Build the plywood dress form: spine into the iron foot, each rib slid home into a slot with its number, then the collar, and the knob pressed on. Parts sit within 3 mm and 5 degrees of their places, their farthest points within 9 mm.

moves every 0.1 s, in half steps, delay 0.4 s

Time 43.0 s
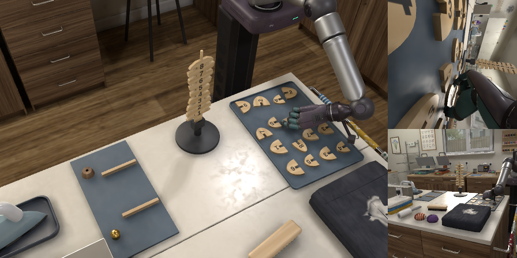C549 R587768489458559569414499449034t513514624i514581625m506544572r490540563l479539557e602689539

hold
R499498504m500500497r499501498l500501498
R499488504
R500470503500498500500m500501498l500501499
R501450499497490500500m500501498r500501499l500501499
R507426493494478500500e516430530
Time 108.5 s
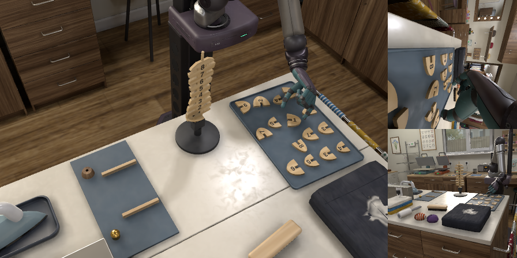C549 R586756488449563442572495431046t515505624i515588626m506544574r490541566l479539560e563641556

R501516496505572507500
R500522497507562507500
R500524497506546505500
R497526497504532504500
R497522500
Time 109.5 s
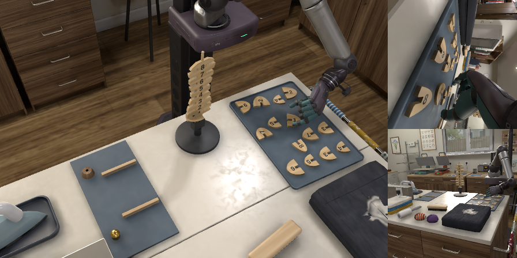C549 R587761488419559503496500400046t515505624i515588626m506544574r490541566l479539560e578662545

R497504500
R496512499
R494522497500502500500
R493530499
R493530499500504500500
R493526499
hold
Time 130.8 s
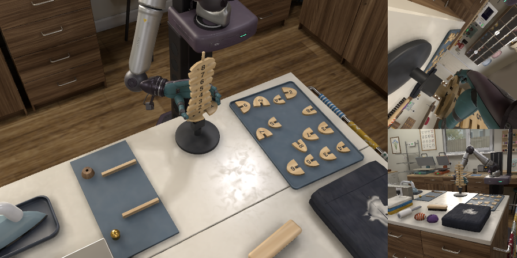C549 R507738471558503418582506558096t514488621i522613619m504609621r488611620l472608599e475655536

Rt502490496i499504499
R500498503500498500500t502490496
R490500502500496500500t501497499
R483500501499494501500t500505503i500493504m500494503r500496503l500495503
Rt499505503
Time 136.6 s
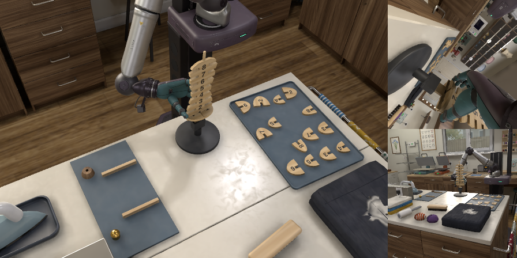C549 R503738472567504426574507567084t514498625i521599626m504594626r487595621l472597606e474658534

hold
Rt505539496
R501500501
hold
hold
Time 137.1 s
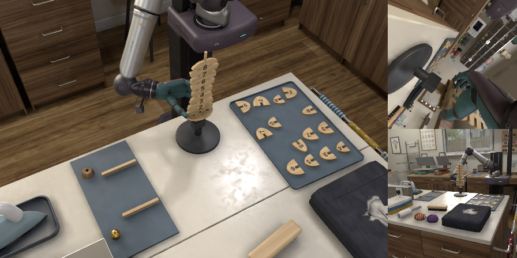C549 R502738472568505427572507569074t513502625i520599625m504583625r488592621l473593608e474659533

Rt504541494i500468500m500497500r500496500l500497501
R508500500t504540493i500468499
Rt504540493m500497500r500496500l500497501
hold
Rt504536494i500471499
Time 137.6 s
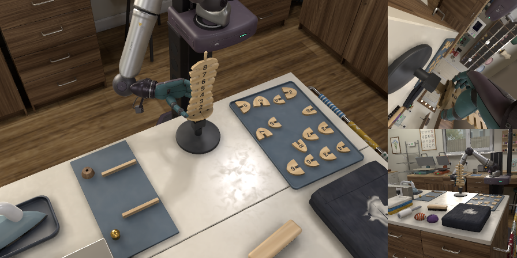C549 R502738472569504428572507569071t514504626i520598625m504582624r488592621l473593608e474659533

Rt503532493i500469497m500493499r500492500l500492500
Rt500495500i501490500m500504501r500497500l500496500
Rt500491500i502492500
Rt500491500i502491500
Rt500495499i502490500
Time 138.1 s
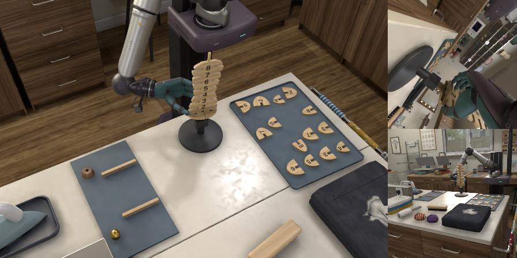C549 R501738473569505428572507569055t515515625i520592625m504579624r488587621l473589609e474659534

Rt500499500
Rt500502500i501490500
Ri501489500
hold
Ri501488500
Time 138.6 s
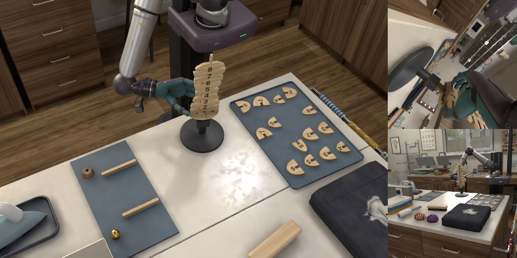C549 R502738473570505428571506570061t515508624i521587625m504583625r488584621l473585609e474659533

Rt500502500i501487500
hold
Ri501486500
hold
Ri500485500
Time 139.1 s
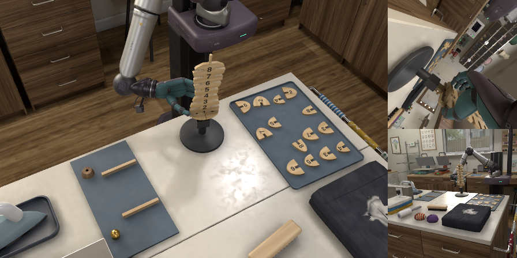C549 R502738473570505428571506570060t515509624i521586625m504583625r488584621l473585609e474659533

Rt500503500
R501500493t500496500i500492501m500507500r500507500l500507499
R494500500t500482500i500506503m500519500r500517500l499516495
R488500508t500469494i501522497m500529496r500528496l500519492
R484498515t500474492i501526492m500521495r500524494l500520488
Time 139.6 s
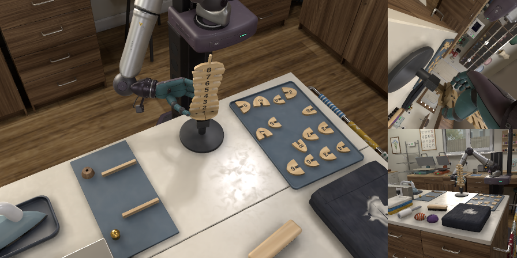C549 R502738473570505428571506570060t515509624i522585625m504583625r488584621l473585609e474659533

R483498522i500520490m500515494r500515495
R475496531t500496497i499511494r500506497
R468496539i499505496
R461496543i499502499
R460496545
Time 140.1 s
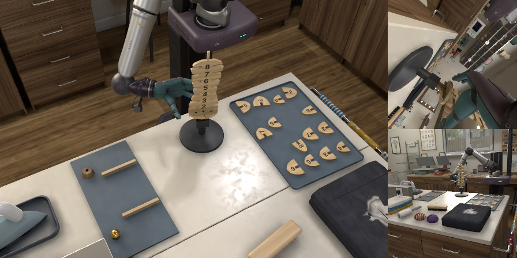C549 R500738474569505428572507569096t515479619i522608623m504611622r487613617l472610598e473659534

R465496539
R472498531
R484498521
hold
hold
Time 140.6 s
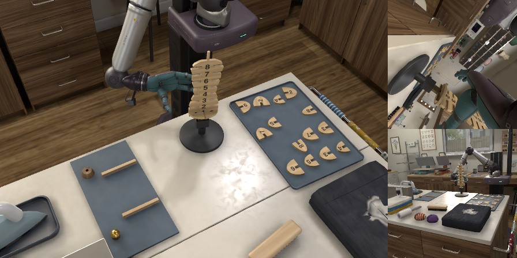C549 R494738481569504427572507569096t515478617i521617618m504617619r487617615l472614595e471658537

hold
hold
R510498498501502501500t500504503i500492504m500494504r500495504l500495504
R518498495503502503500t500510506m500490506r500490506l500491507
R522498493505502507500i500493504m500495503r500495503l500495504
R521500495506502508500i500496503m500495503r500495503l500496503
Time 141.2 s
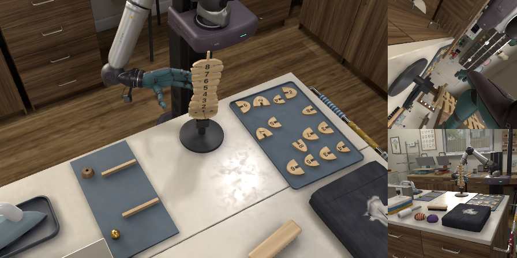C549 R491737484569504427572507569096t515478617i521617618m504617619r487617615l472614595e470657539

R514500496t500506502i500498501m500498501
Rt500513503i500494501m500496501r500497501
Rt500499500i501500500m500499500
R501498501
R501498501
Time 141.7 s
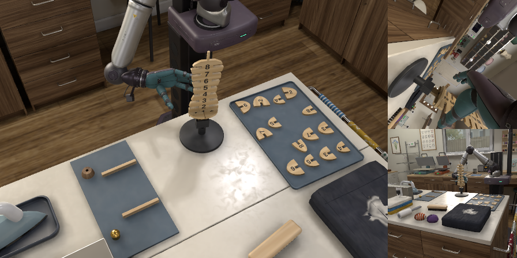C549 R494738483567508427573507568096t515488623i521608623m504608625r487609621l472606601e472656538

Ri500503499
hold
B499494500
B498485500
B496473500
B494463500
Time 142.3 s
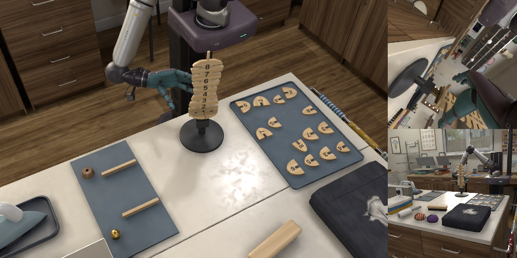C549 R494738483567510427573507568096t515488623i521604625m504606625r488607621l472605602e473655538

B493453500
B492446500
B491439500
B490435500
B490432501
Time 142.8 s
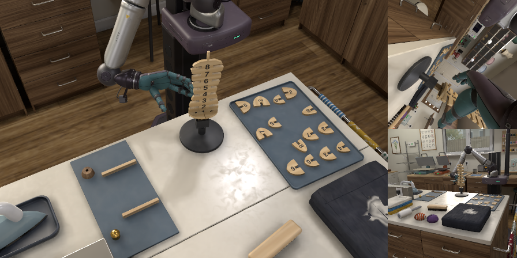C549 R486737479567510427573508568096t515488623i521606624m504606625r488607621l472605602e464655535

B490431501
B490432500
B490435500
B491439500
B492445500
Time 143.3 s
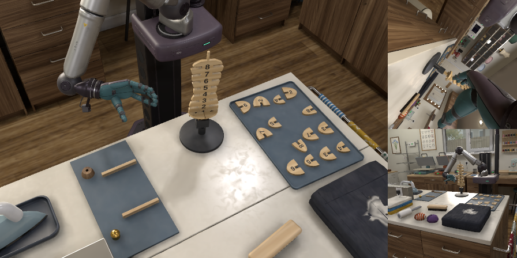C549 R455738468567510427573508568096t515488623i521606624m504606625r488607621l472605602e434655524

B493454500
B494463500
B496473500
B498484500
hold
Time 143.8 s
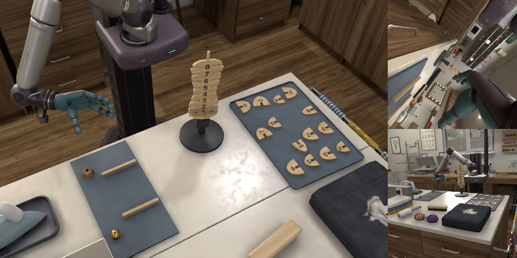C549 R424738456567510427573507568096t515488623i521606624m504606625r488607621l472605602e403655512

hold
hold
hold
hold
hold
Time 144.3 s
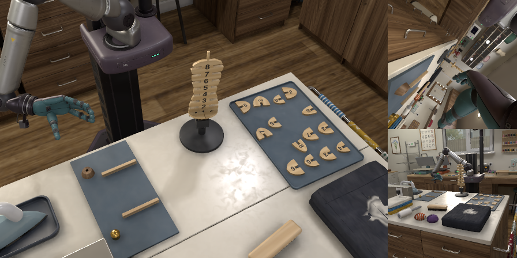C549 R412738451567510427573507568096t515488623i521606624m504606625r488607621l472605602e391654507

hold
hold
R510496507
R525490511503498500500
R549482520506496503500
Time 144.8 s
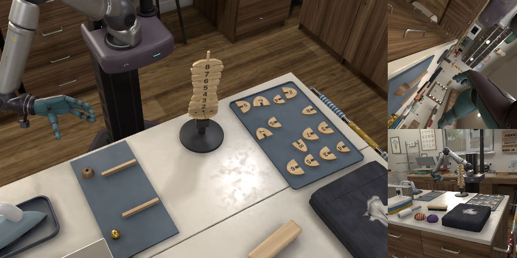C549 R412738452567510427573507568096t515488623i521606624m504606625r488607621l472605602e391655507

R575474530510494504500
R606468544514494505500
R630462555516492506500
R648460563517494508500
R658462567517494508500
R661466569520496507500
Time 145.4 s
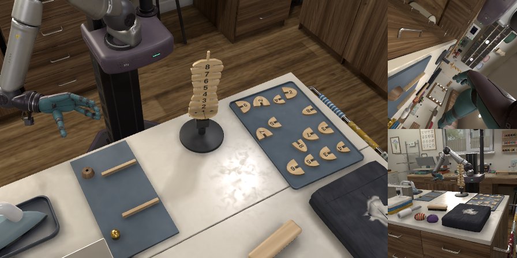C549 R418736454568512428572506569096t515488623i521606624m504606625r488607621l472605602e394651508

R662470571520498507500
R664476572519500509500
R664480572517502508500
R664486572516506509500
R664492572516508509500
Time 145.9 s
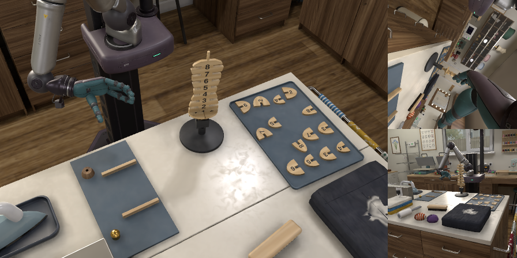C549 R445729464570523432569501572096t515488623i521606624m504606625r488607621l472605602e411637516

R665500573516512509500
R665506573516514509500
R664514575515518508500
R663520573513520509500
R657528571513522509500e541502494
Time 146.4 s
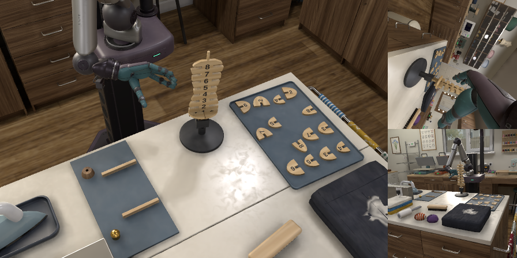C549 R477726477567534434571497570096t515488623i521606624m504606625r488607621l472605602e427627529

R651534568513524509500e548510470
R644542567512526508500
R638548565512526508500
R635556565512528508500
R637564563512532508500
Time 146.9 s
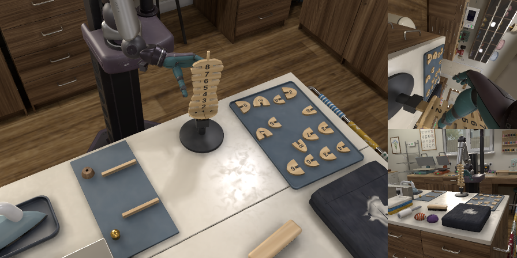C549 R508729490556544430579495561096t515488623i521606624m504606625r488607621l472605602e437624537

R639574563510538509500
R638588562508542510500
R629596560508542510500
R608596551505540510500e664594502
R584586541503534508500
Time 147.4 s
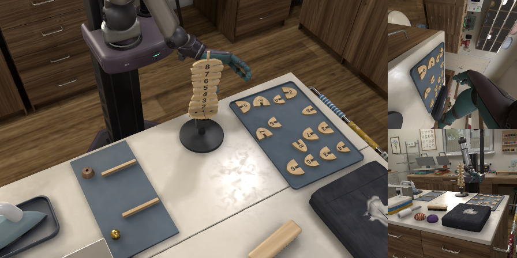C549 R535738501541553425589495545096t515488623i521606624m504606625r488607621l472605602e453629527

R555568525502524504500
R532548515500514503500
R515526508
hold
R501502501
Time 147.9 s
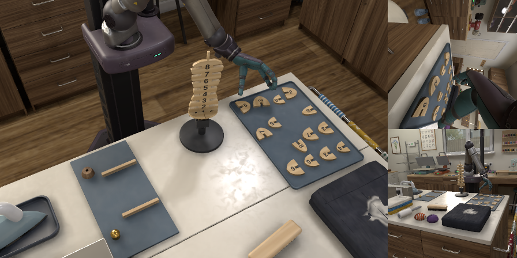C549 R558755511517558421598499521096t515488623i521606624m504606625r488607621l472605602e485644525

hold
hold
hold
hold
R496498499
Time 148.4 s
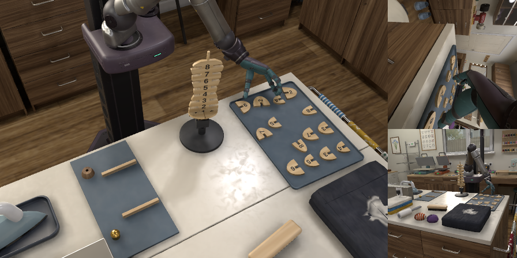C549 R562761513512559420599500515096t515488623i521606624m504606625r488607621l472605602e493650526

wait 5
Ri498500500m500487500r500495501l500499501
Ri496500500m500461491r500469499l501485506
Ri495500499m501444468r501440476l505454502
Rm502456454r502445455l507438477
Rm502479462r505471453l506455455
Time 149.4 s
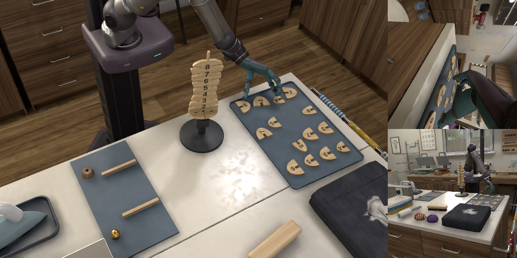C549 R562761513512559420599500515096t515488623i521606624m504606625r488606621l472605602e493650526

Rm501495481r502494470l504484459
Rr500499488l501499481
Rr500500495l501501494
Rl500500497
Rl500500498
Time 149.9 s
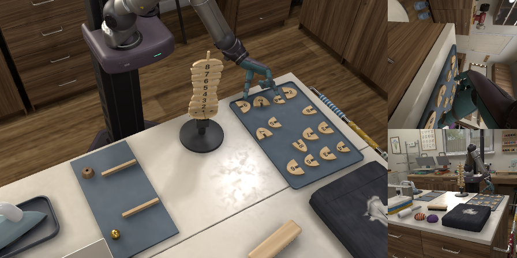C549 R562761513512559420599500515072t515487623i516605623m506544578r490540575l478537572e493650526

Rl500500499
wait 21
Rt500503501i499496502
Rt500512501i499481502
hold
Rt500513500
Rt500512500i500490500
